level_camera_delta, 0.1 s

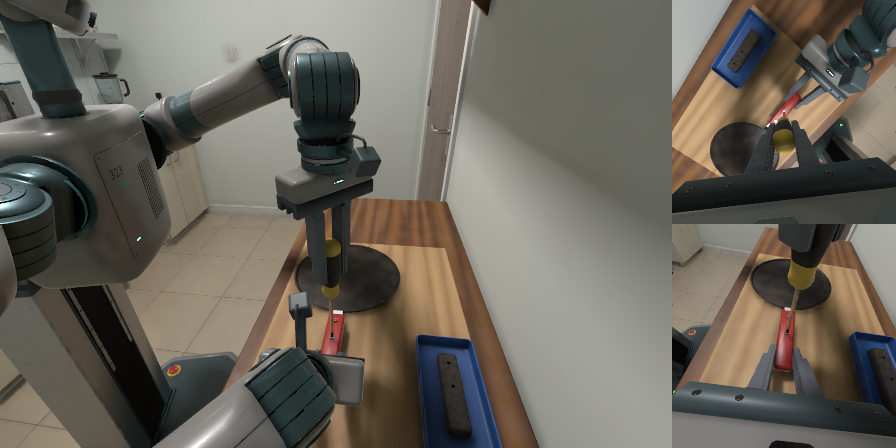R -24 456 347, 10 71 70, 99 0 -15, 30. L -16 297 386, 0 100 0, -77 0 -64, 29. Base. Camera 505, -1 49 87, 100 2 0

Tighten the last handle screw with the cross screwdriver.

R500500500500500500490 L499503500500568500471 B500500500
